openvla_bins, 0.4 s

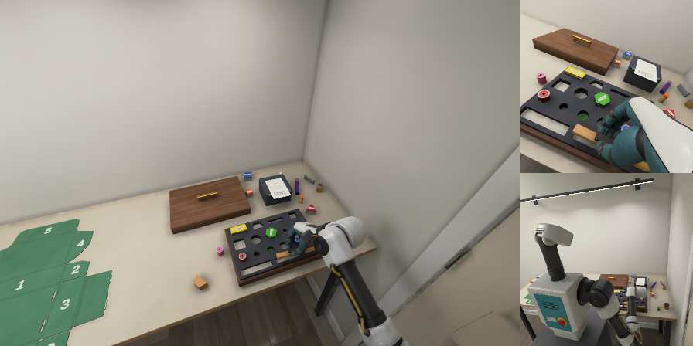R 108 249 691, -32 82 48, -33 -57 76, 8, tips 15 36 124, 24 59 125, 6 60 125, -10 42 56, -22 42 51. Base. Camera 706, 0 -77 -63

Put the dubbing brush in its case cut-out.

128 132 132 128 128 128 0 128 128 128 128 128 128 128 128 128 128 128 128 128 128 128 128 128 128
